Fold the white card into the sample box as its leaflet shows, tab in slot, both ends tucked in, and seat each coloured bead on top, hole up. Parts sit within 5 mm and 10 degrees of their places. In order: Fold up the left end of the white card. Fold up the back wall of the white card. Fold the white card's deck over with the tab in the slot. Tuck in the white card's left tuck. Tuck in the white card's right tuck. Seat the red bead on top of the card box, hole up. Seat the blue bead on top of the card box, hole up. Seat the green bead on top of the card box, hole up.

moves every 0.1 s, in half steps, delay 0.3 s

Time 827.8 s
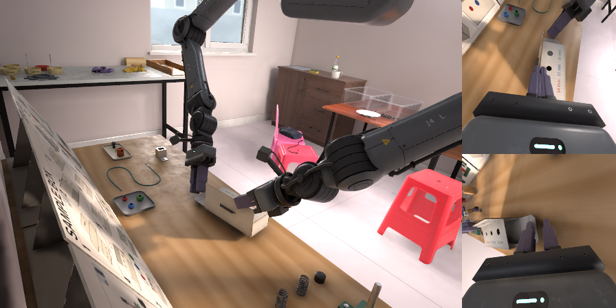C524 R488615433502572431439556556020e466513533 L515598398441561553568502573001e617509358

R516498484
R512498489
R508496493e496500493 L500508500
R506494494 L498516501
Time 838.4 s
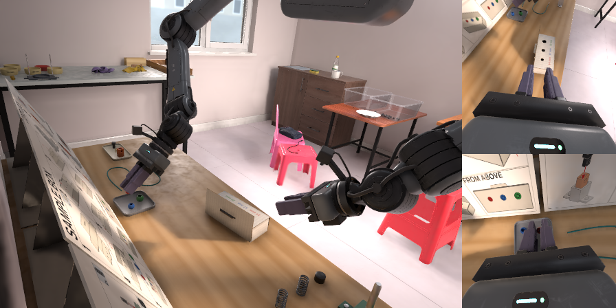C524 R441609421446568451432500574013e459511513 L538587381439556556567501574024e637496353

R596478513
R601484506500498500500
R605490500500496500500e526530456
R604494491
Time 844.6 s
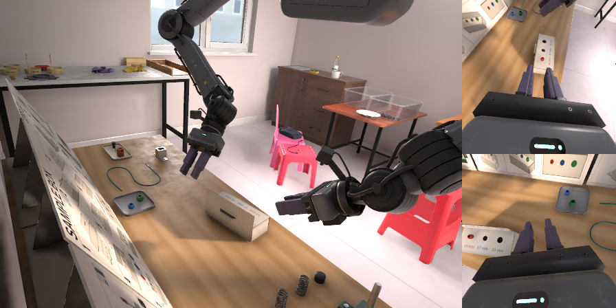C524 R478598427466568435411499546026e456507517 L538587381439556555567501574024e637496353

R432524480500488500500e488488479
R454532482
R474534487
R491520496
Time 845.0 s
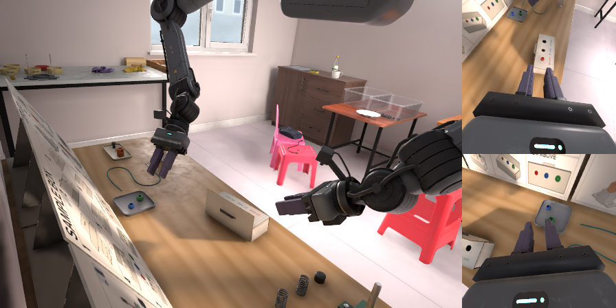C524 R457601426476568431406500533026e450497521 L538587381439556555567501574024e637496353

R497504499
R498500501
hold
hold
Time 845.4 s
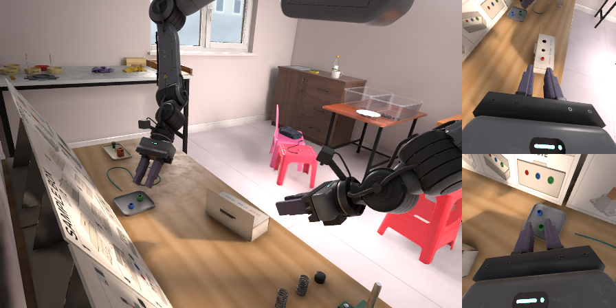C524 R450607423478568430405500530026e450499516 L538587381439556555567501574024e637496353

R495502482
R487504464
R484510450
R483520452
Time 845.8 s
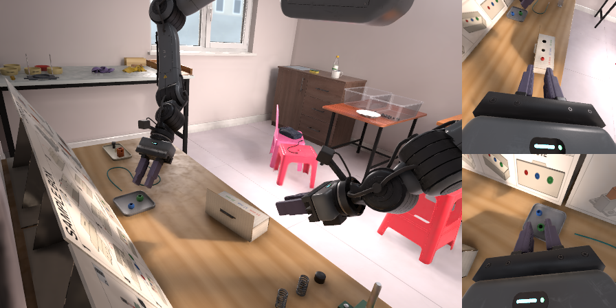C524 R450607423478568431405500530026e450499516 L538587381439556555567501574024e637496353

R489530463
R494532476
R496524489
R498514496
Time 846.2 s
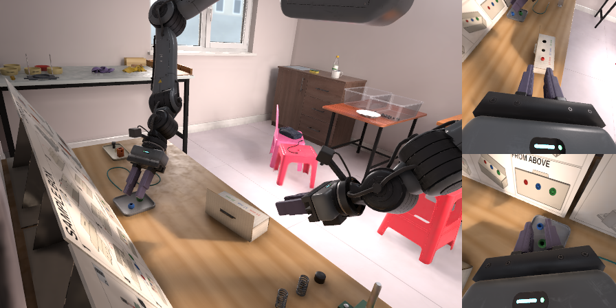C524 R446611413478568430405500530026e451502508 L538587381439556555567501574024e637496353

hold
hold
hold
hold
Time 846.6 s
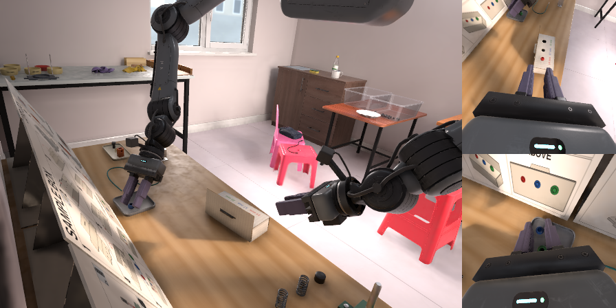C524 R446615411478568430405500530026e454506504 L538587381439556555567501574024e637496353

R500500500500500500492
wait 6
R500500500500500500492
hold
hold
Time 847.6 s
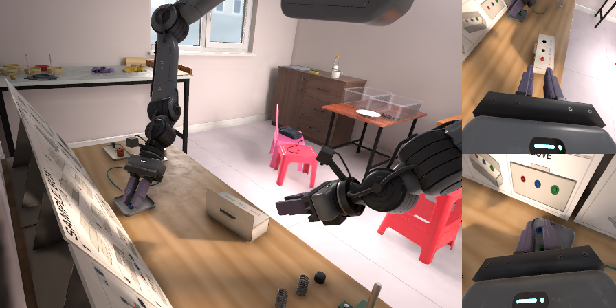C524 R446615411478568430405500530018e454506503 L538587381439556555567501574024e637496353

R504490503
R508470507500500500493
R520456512
R538454520
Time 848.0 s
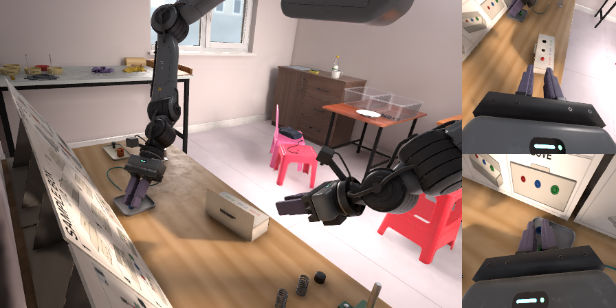C524 R446615411478568430405500530015e454506504 L538587381439556555567501574024e637496353

R558456527500504500500
R576462534499510498500e497492529
R589468533499516498500
R595476528500522500500
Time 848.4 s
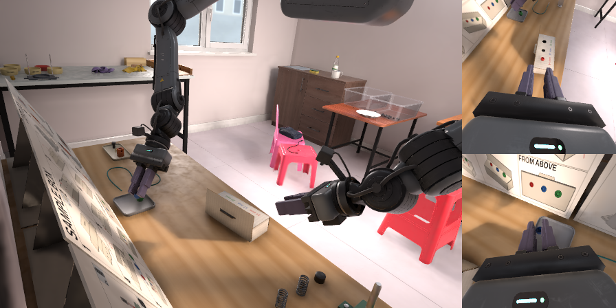C524 R451607413478568431405500531015e451501509 L538587381439556556567501574024e637496353

R601484522498524501500
R605488513498524501500
R605494504501526502500
R605500495501526502500
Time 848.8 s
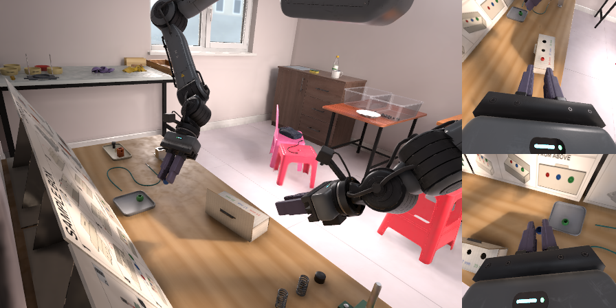C524 R469599421470569434409500541015e452503514 L538587381439556556567501574024e637495353

R602504486498524501500
R597508474498524501500e601568410
R588512465501520502500
R574516457
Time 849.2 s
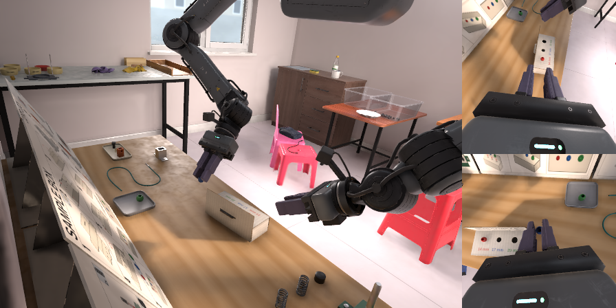C524 R492598422458569440418500558015e465517506 L538587381439556556567500574024e637495353

R556520460500504500500
R539522467
R525518475
R512510489
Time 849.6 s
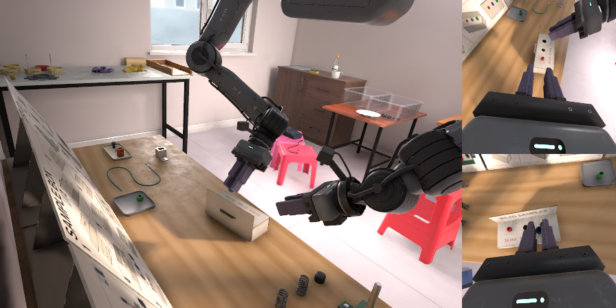C524 R512600415451568446426500568015e485529489 L538587381439556555567501574024e637495353

hold
hold
hold
R490498490
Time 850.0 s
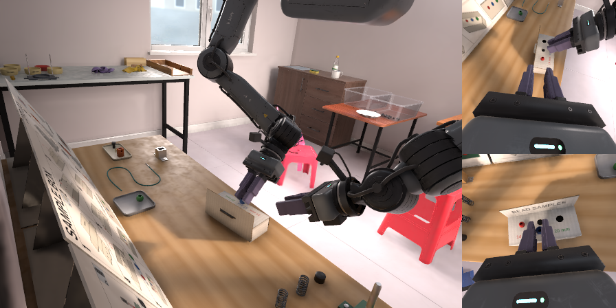C524 R518604409450568447427500568015e493532486 L538587381439556555567501574024e637495353

R479500482
R479504482
R483506486
R492508493
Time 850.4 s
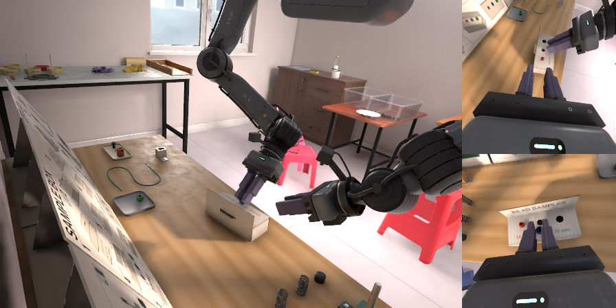C524 R517604409450568447427500568015e492532487 L538587381439556555567500574024e637496353

R496508497
R500508500
R500508500
hold
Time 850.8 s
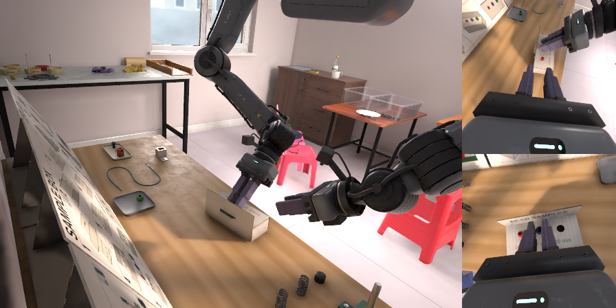C524 R513605406450568447427500568015e491531488 L538587381439556555567501574024e637495353

R499504498
R498504501
R500504504
R501504502
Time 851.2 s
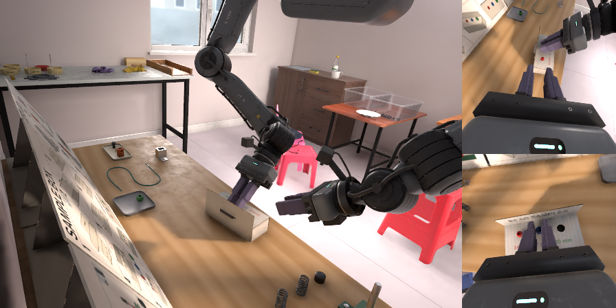C524 R513606406450568446427500568015e491531488 L538587381439556555567501574024e637495353

R503504501
hold
R500502500
hold
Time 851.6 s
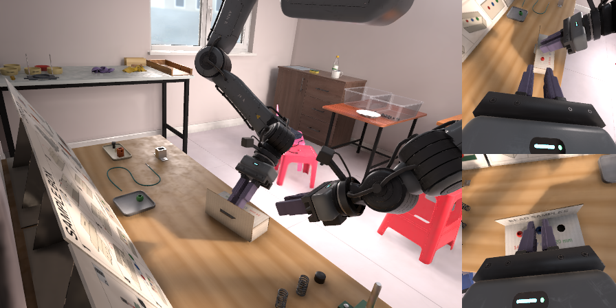C524 R513606406450568446427500568015e491531488 L538587381439556555567501574024e637496353

hold
R498502501500500500514
hold
hold
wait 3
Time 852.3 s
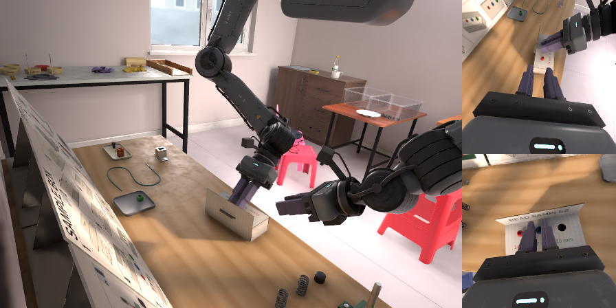C524 R513607406450568446427500568015e491532488 L538587381439556555567501574024e637495353

R500498500
R500492500
R498482508
R493474520
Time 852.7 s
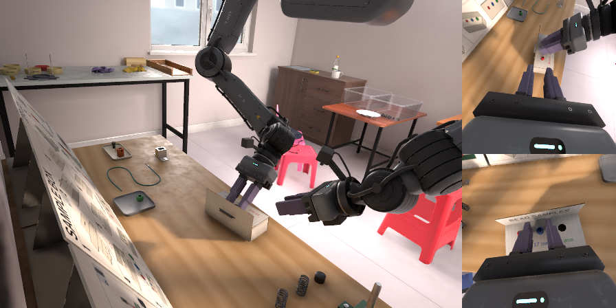C524 R513607406450568446427500568029e491532488 L538587381439556555567501574024e637495353

R481474536
R466478546
R449484557e450480530
R433488562501504502500
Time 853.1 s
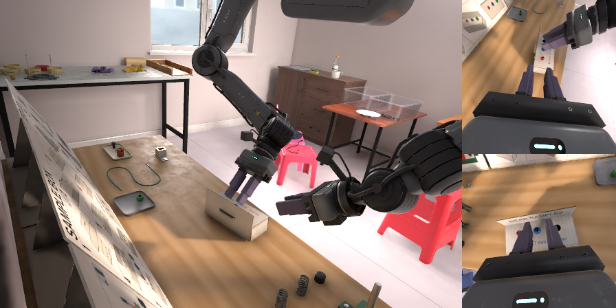C524 R512602409451568446427500568029e489531488 L538587381439556555567501574024e637495353

R423490560500506500500
R418494554498506501500
R414498547
R409500538500504500500
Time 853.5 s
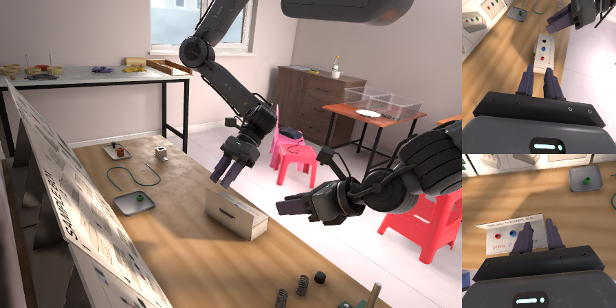C524 R500599422449568448428500569029e478526495 L538587381439556555567501574024e637496353

R404502525500506500500
R404506512500506500500e457454542
R411514503
R423520492500502500500
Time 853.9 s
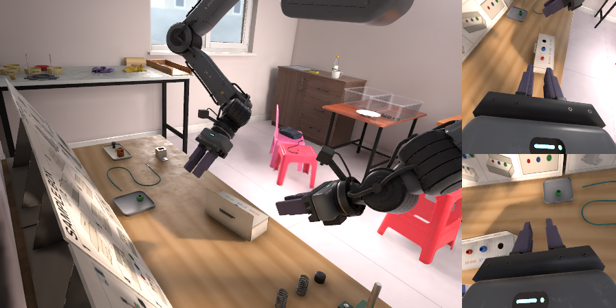C524 R480598431447568449431500572029e465518509 L538587381439556555567501574024e637496353

R443530488
R466536489
R483530493
hold
